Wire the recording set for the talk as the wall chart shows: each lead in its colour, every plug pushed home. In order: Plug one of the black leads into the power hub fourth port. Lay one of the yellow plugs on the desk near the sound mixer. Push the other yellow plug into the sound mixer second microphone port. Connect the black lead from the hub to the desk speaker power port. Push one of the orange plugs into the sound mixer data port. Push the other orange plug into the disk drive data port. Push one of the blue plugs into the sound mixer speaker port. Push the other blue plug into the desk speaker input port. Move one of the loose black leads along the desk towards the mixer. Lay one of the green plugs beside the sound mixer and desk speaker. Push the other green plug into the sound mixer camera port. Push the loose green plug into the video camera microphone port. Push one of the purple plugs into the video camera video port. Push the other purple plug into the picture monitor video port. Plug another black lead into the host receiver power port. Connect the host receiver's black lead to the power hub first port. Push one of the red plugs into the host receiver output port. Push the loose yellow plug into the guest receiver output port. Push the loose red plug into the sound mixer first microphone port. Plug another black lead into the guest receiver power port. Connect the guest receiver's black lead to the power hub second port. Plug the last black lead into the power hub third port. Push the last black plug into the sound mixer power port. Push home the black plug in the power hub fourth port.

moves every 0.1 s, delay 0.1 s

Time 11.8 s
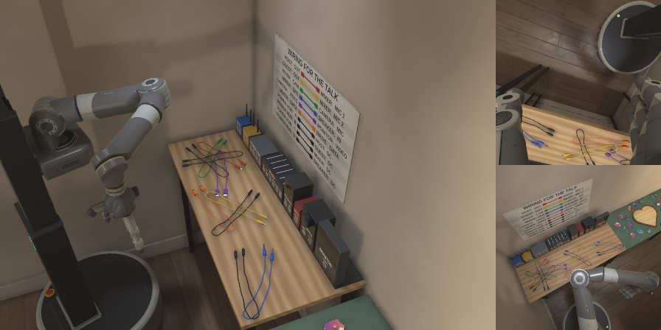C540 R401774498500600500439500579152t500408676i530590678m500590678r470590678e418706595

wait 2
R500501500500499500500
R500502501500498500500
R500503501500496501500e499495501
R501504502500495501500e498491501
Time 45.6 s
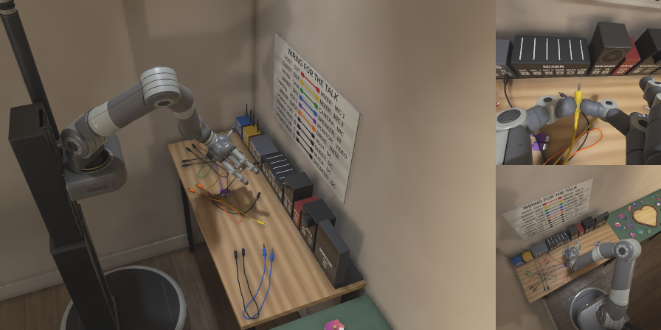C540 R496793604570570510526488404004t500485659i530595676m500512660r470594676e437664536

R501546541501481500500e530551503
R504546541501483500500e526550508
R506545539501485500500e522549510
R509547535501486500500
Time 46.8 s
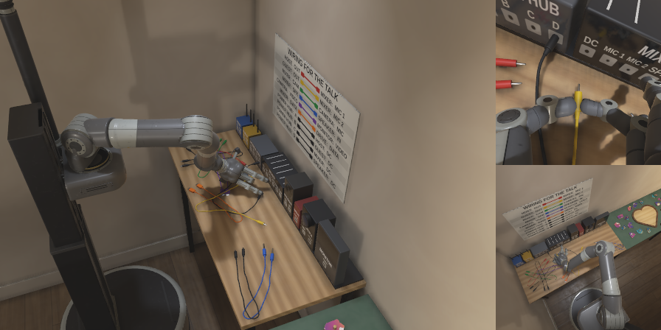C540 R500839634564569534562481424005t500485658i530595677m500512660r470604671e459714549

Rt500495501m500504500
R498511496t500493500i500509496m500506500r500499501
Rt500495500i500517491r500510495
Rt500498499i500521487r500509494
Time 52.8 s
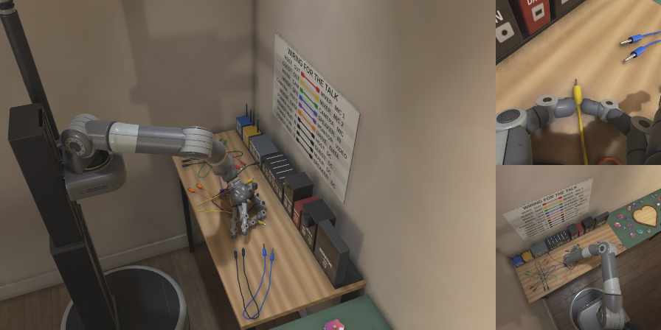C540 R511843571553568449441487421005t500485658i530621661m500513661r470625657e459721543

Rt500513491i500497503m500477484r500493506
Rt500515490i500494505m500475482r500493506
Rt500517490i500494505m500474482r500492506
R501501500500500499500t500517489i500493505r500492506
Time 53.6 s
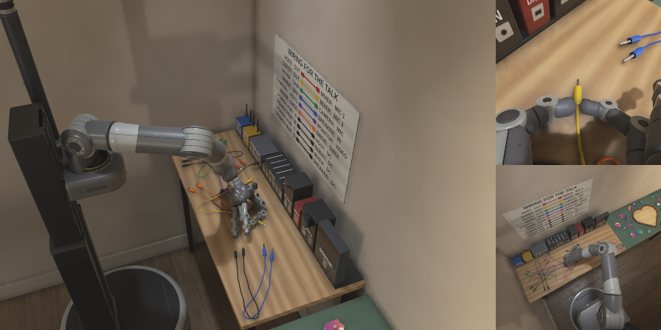C540 R510843571553568449441486421004t500485658i530609669m500512660r470620661e459721543

R501489500i500499501r500492506e499492495
R501476501i500497501r500492506e498482492
R499462504t500516489m500476484r500492505e497471494
R499456507t500513492i500496502m500481489r500492505e496466497
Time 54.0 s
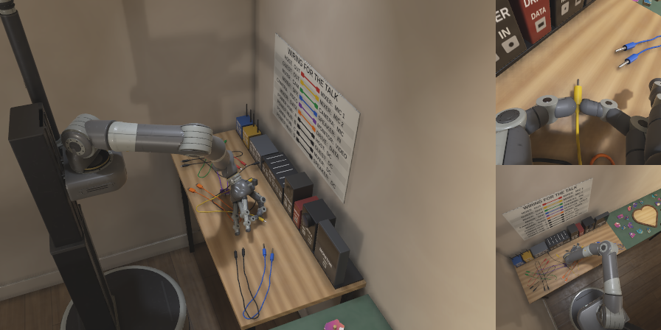C540 R510833571553568449441487420004t500485658i530603673m500512660r470611668e458713541

R500468500500500500500t500512493i500494503m500483490r500492505e496475495
R502485487t500513492i500494503m500480488r500492505e496487489
R505495466t500515490i500496502m500478486r500492504e493492475
R507499451t500512492i500496502m500482489r500492504e490494465
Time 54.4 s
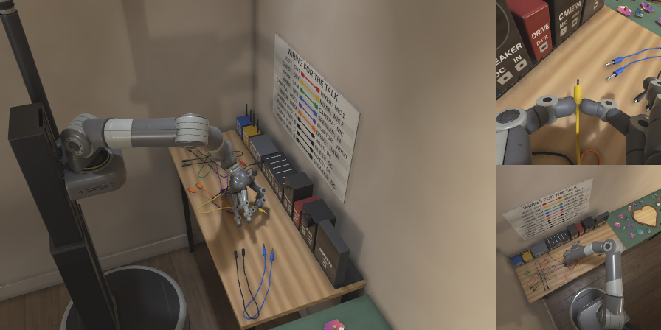C540 R511824568553568450441487420004t500485659i530598675m500512660r470602673e456706538

R505500454t500508494i500496502m500487493r500493503e489494466
R501500471500499500500i500497501r500494502
R496500508499495500500i500499500m500488493r500497501
R492499542498490501500e507502520
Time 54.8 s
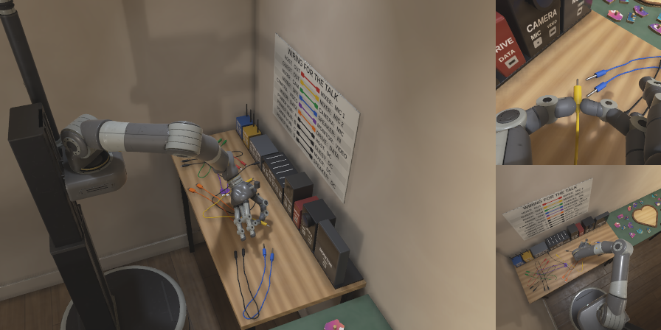C540 R512824552554568450442487420004t500485658i530594677m500512660r470593677e452703525

R489500557497484501500t500510493m500485491r500501500e508503523
R489500557497478501500t500508495m500488493e506502520
R490500554496474501500t500509494m500486492e505503518
R490500553496472501500t500511493m500484490e504503515
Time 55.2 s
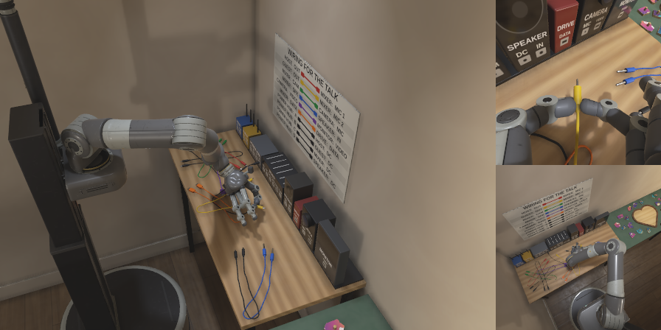C540 R508824577565567464467483407004t500485658i530595676m500512660r470594677e455704534

R491502555496472501500t500512492m500481489r500501500e503501513
R492502556496472501500t500514491m500479487e503503515
R494503556497474500500t500516489m500476484e503503517
R497505555498477500500t500517488m500474482e504506520
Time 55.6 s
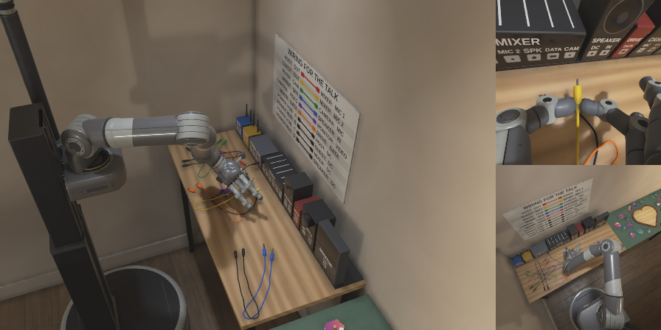C540 R504824602574566489508475403004t500485658i530595676m500512660r470595676e457706542

R505512548498483500500e504512521
R513516539499490499500e504517523
R516518525e503518517
R517515513e502515509
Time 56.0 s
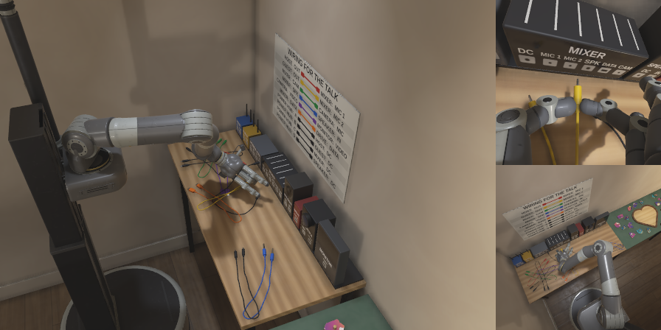C540 R508831623576565503528472408004t500485658i530595676m500512660r470595677e459713554

R511510503e501509501
Re501504498
Rt500516489i500499500m500476485r500499500
Rt500513491i500497501m500481488r500498501
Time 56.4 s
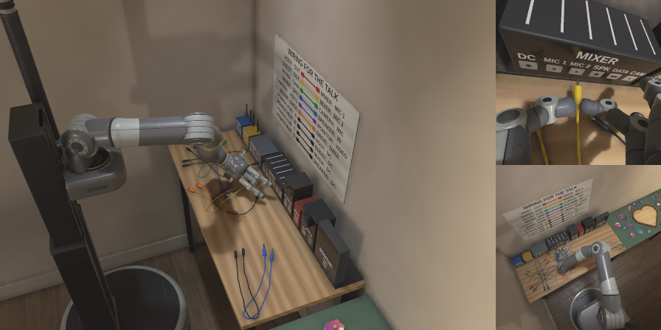C540 R511833623576565503528472408004t500485658i530595676m500512660r470595677e459715555

Rt500509493i500495502m500487492r500496501
Rt500509494i500498501m500488493r500497501
R502500501500499501500i500501500r500499500
R506502502r500502499
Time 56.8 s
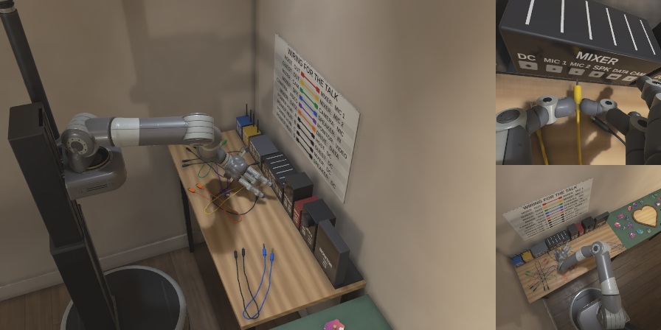C540 R511834624575566504528473408004t500485658i530592678m500512661r470591678e459715554

R508503502500499500500
R506502502
R505500502i500501499r500502499
R506500503
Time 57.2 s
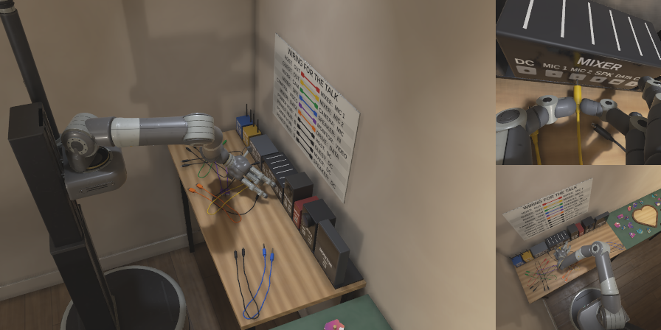C540 R514834624575566504529473408004t500485658i530593677m500512661r470593677e459716555

R505500502
R503500501
Ri500501500m500487492
Rt500511493m500484491
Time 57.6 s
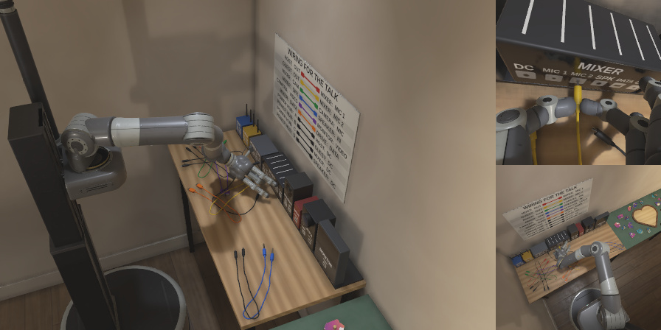C540 R516835625575566504529473408004t500485658i530594676m500512661r470594676e459716556

Rt500513492m500481489
R502499501t500515490m500478486
R504499501t500517488m500476483
R506498501m500474483
R507498501500501500500
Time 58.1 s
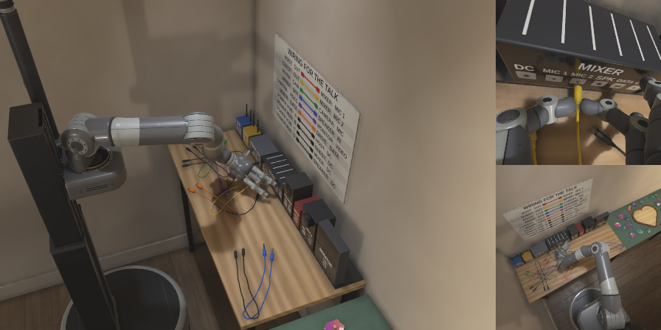C540 R516835625575566504529473408004t500485658i530595676m500512660r470594676e459716556

R506499500
R506499499
R507500499
R507500500
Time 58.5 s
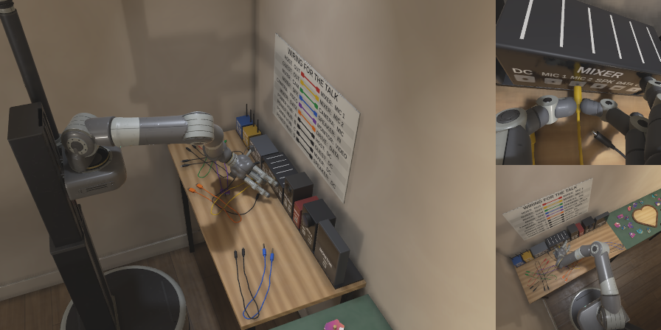C540 R517834625575566504529473408004t500485658i530595676m500512661r470594676e459716556

R507500502
R507499502
R507498501
R508498501
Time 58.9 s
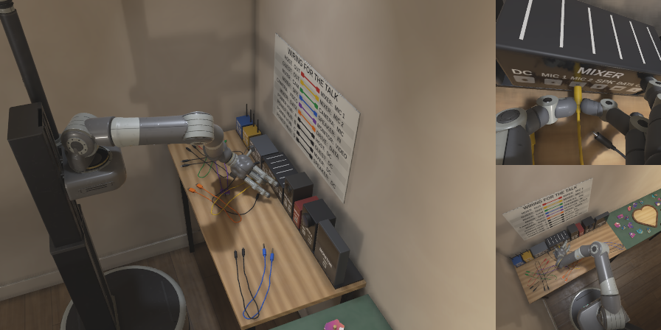C540 R517835626575566503528473408004t500485658i530596676m500512661r470594676e459716557

R509498500
R510499500500501499500
R511499501500503499500
R512499503500503500500
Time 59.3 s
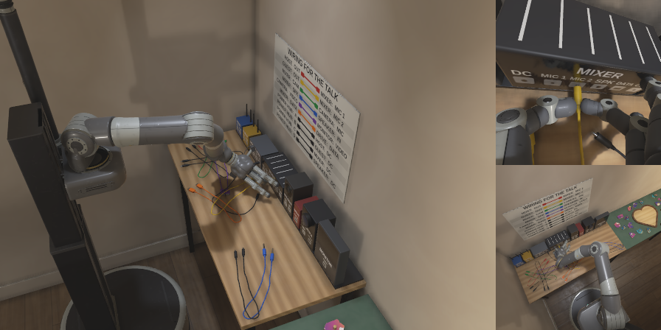C540 R517834625575566503527473408004t500485658i530595676m500513661r470594676e459716557

R509499503500502500500t500516490m500473481
R504499501
R503499500
R503499500
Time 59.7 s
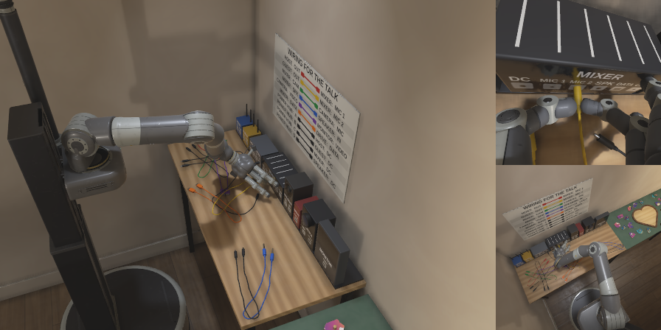C540 R518835626575566500523473407004t500486658i530596676m500513661r470594676e459717559

hold
R503499501
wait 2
R501499500
R500499500t500512493m500479486e500502496
Rt500504498m500492496
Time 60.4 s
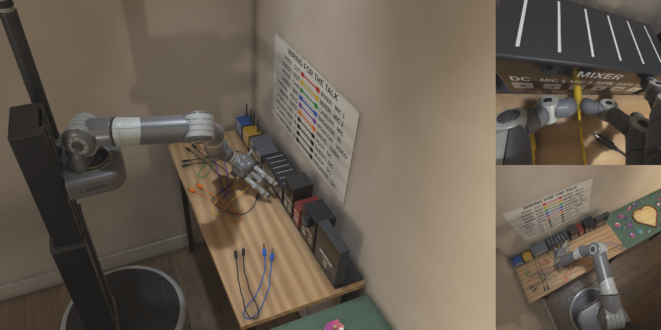C540 R518835626575566500524473407004t500486658i530596676m500513661r470594676e459717558

Rt500499500i500501500m500501500
Rt500498500i500501500m500502500
Rt500496500i500500499m500504500
R500500500t500495500i500499500m500505500
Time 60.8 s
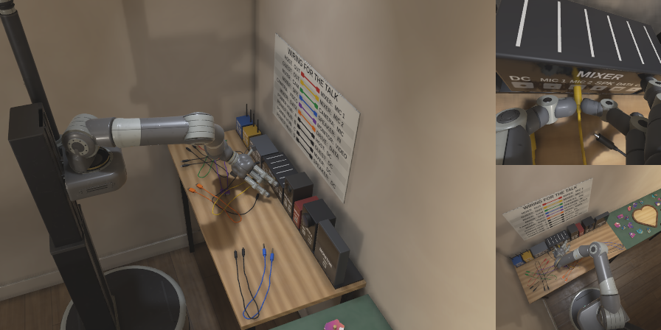C540 R518834626575566500524473407005t500485658i530596676m500513661r470594676e459717558

Ri500513493m500505499r500514493
Ri500516491m500503499r500517491
Ri500524485m500501499r500517490
Ri500517488r500516489
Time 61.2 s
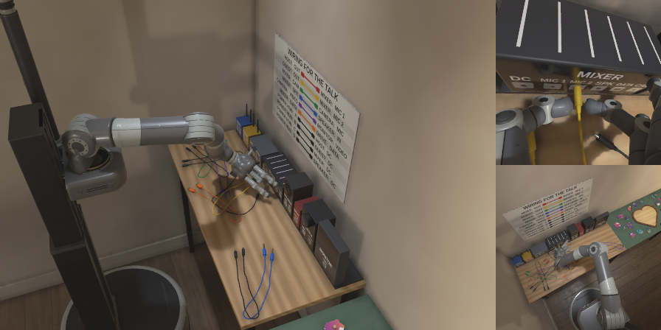C540 R518834626575566500524473407015t500480658i530606671m500518661r470605671e459717558

Ri500512491r500513490
Rr500510492
hold
Ri500501499
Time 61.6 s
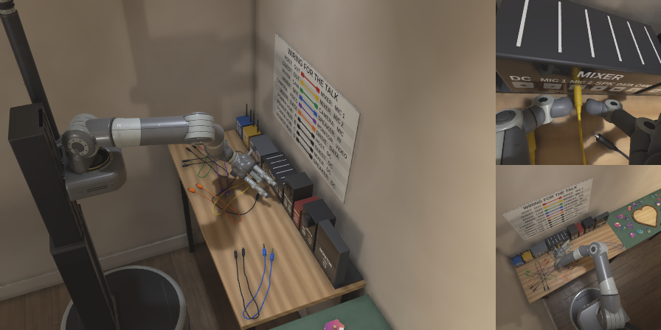C540 R518834626575566500524473407015t500480658i530624658m500518660r470622659e459717558

hold
R499498500r500501499
R496489496500499500500
R491480491501497500500
R485478481502491501500
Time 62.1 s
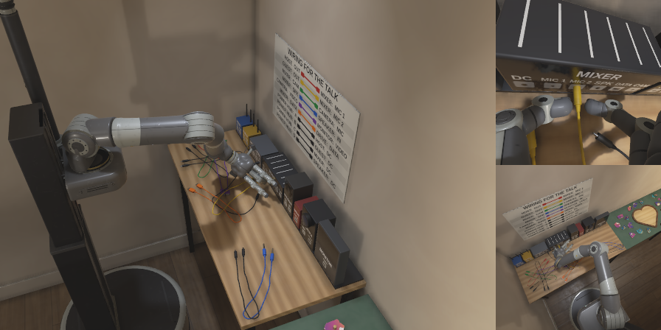C540 R517832626575566501525473407015t500480658i530623658m500518660r470624657e459715557

R481482473504486502500t500496500m500503500
R482489470505485503500i500502498e489480446
R483497471504485504500e487487447
R485503473504484504500
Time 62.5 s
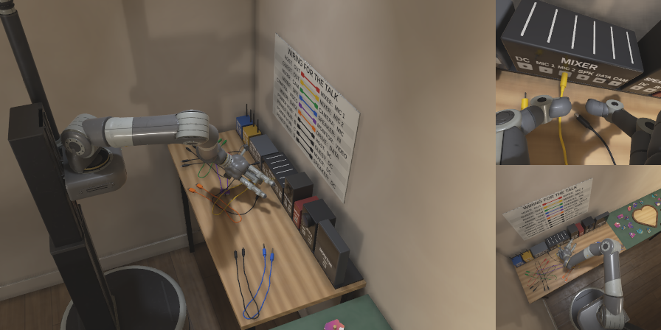C540 R509824614571568519544479413020t500477658i530623658m500521660r470625657e455702534

R488506474504484503500
R491510477503486503500
R493514482503488503500
R497518489502491503500
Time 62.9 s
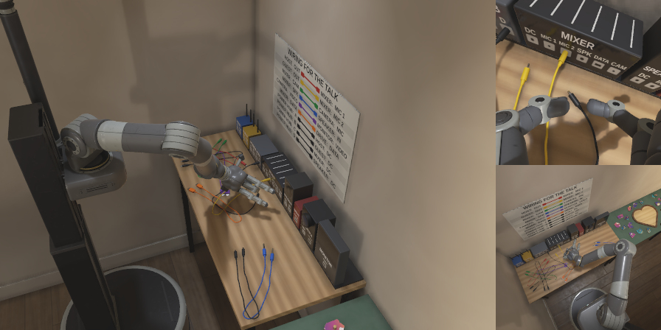C540 R504827605563570535561484422022t500476658i530623659m500521660r470625657e450702520

R501518494501494502500
R502511498501497501500
hold
hold
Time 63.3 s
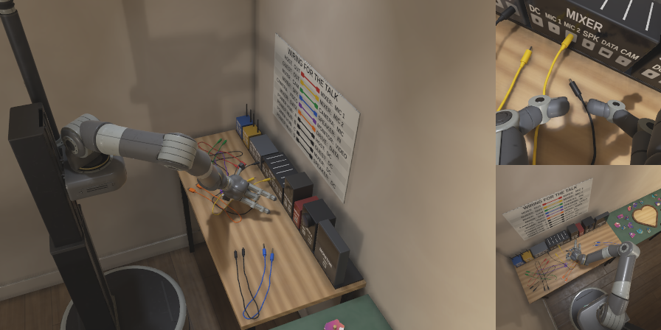C540 R504834602557570542568488428022t500476658i530623659m500521660r470625657e448707514

hold
R506507508500504500500
R512513515500507500500
R512516515500506500500
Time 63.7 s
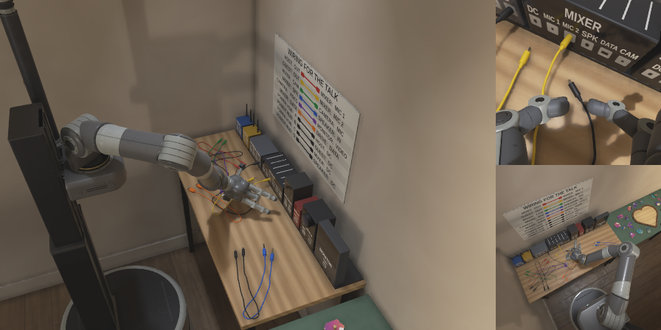C540 R505834603558570541567488426022t500476658i530623659m500521660r470625657e449709515

R509516510500505500500
R505514505
R502511502
R500507501
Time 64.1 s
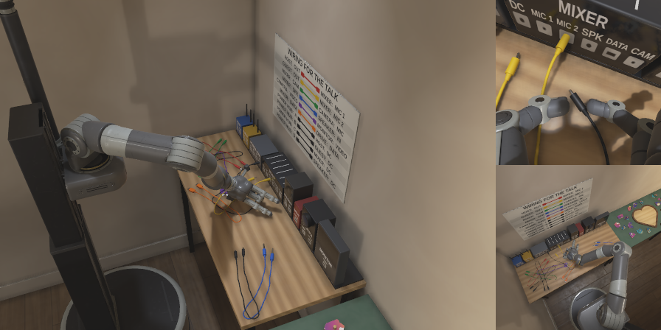C540 R509841608561570537561489422022t500476658i530623659m500521660r470625657e453716522

hold
hold
Rt500506501i500502498m500495500
hold
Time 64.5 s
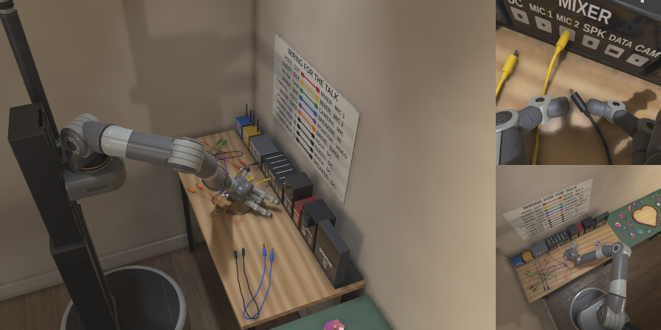C540 R509843608561570537561489422022t500477657i530623659m500521660r470625656e453717522

R500503499499500499500m500500499
Rt500505500m500502500
hold
R502503497t500504499
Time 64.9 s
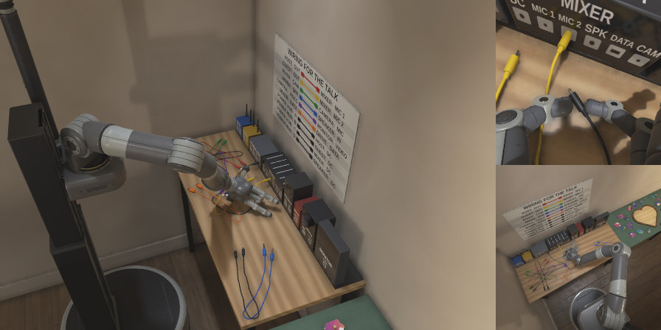C540 R509843609561570537561488422015t500481658i530622660m500519660r470625656e453717522

Rt500504499
Rt500504500
Rt500504500
hold
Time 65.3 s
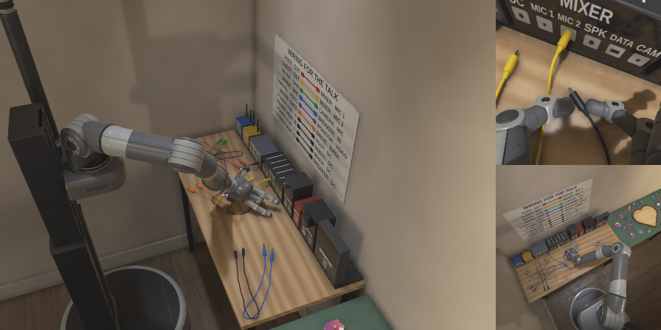C540 R509843608561570537561488422013t500483658i530622660m500520660r470625656e453717522

Rt500504500
hold
R501502499t500504500
hold
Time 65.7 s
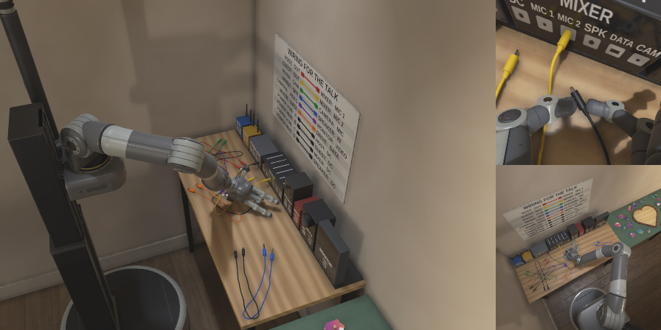C540 R509843608561570537561488422011t500486658i530622660m500520660r470625656e453717522

Rt500504500
Rt500502498m500495498r500499501
Ri500501499m500494497r500496504
Ri500499500r500495504
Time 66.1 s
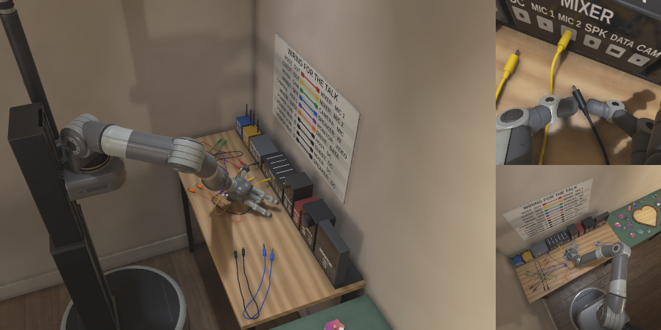C540 R509843609561570537561488422009t500488659i530622660m500520660r470625656e453717522

Rt500502498m500496498r500494505
Ri500500499m500496499r500494505
Rt500503498i500502498m500496498r500494505
Rt500504498i500503498m500495498r500493505
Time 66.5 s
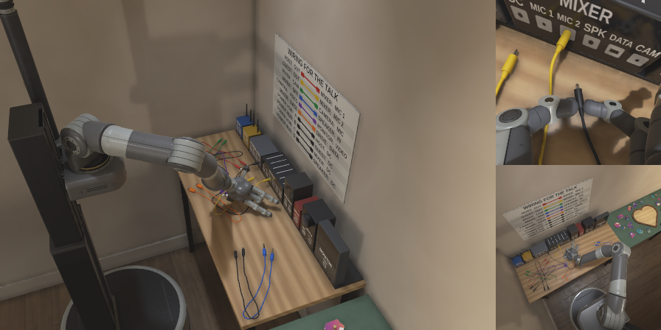C540 R509843608561570536561487422006t500487657i530616665m500516659r470622659e453717523

Rm500494497r500492506
R500501500t500505498i500503498m500493497
R500491500r500494505
R500478499t500506497m500492496r500494505
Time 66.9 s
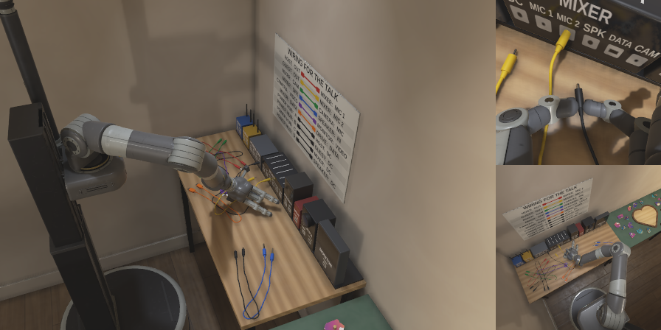C540 R509843608561570536561487422005t500488657i530617664m500516659r470619661e453717523

R500464492501503500500t500507496i500499500m500491496r500494504
R499456483501507500500i500498502m500490495r500493504
R498459471500511501500t500508496i500494505m500489495r500492505
R498465458500515501500t500508495i500492505m500488494r500492505
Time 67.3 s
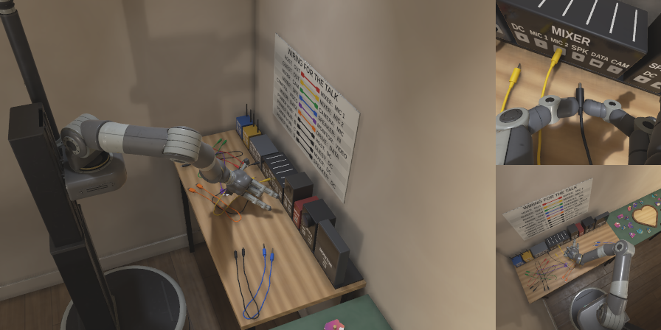C540 R509828604563570534557488419005t500488658i530616664m500516659r470610668e451703520

R499473450500518500500t500509495i500495503m500487494e481473480
R501480447500520500500t500510494m500486493r500495503e483481481
R504486445500521500500i500505496r500498501
R506489444499522499500t500511493i500507495m500485492r500500499
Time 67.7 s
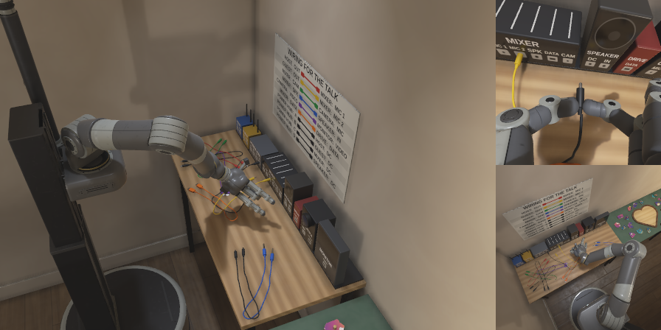C540 R509816583569570517534489407004t500488658i530605672m500516659r470603672e443690513

R507494443499523500500i500508495m500484492
R508497444499523500500t500512492m500483491r500502499e493495493
R507507453499521500500t500513491r500501500
R505518466499520500500
